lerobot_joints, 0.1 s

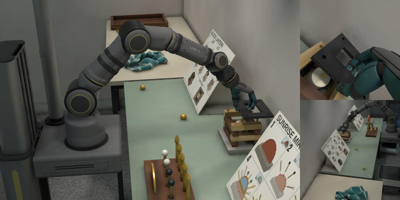R joints 2 36 16 85 -35 26 35, 625 92 158, 1 -2 -100, 100 1 1, 28, tips 13 19 104, 18 59 105, 3 60 105. Torso joints 556. Base. Camera 205 -1264 836, 5 91 -42, 100 -7 -3
{"j1.pos": 1.9, "j2.pos": 36.1, "j3.pos": 16.3, "j4.pos": 84.9, "j5.pos": -35.4, "j6.pos": 26.4, "j7.pos": 34.6, "grip.pos": 34, "thumb_x.pos": 12.9, "thumb_y.pos": 19.3, "thumb_z.pos": 104.2, "index_x.pos": 18.0, "index_y.pos": 59.5, "index_z.pos": 105.0, "middle_x.pos": 3.4, "middle_y.pos": 59.8, "middle_z.pos": 105.1, "t1.pos": 555.8, "forward.pos": 0.0, "left.pos": 0.0, "turn_left.pos": 0.0}

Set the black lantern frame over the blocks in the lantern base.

{"j1.pos": -1.0, "j2.pos": 33.8, "j3.pos": 14.1, "j4.pos": 89.3, "j5.pos": -37.0, "j6.pos": 24.4, "j7.pos": 38.7, "grip.pos": 16, "thumb_x.pos": 14.9, "thumb_y.pos": 38.0, "thumb_z.pos": 99.0, "index_x.pos": 16.9, "index_y.pos": 48.0, "index_z.pos": 102.1, "middle_x.pos": 3.6, "middle_y.pos": 52.3, "middle_z.pos": 102.9, "t1.pos": 555.8, "forward.pos": 0.0, "left.pos": -0.2, "turn_left.pos": 0.0}
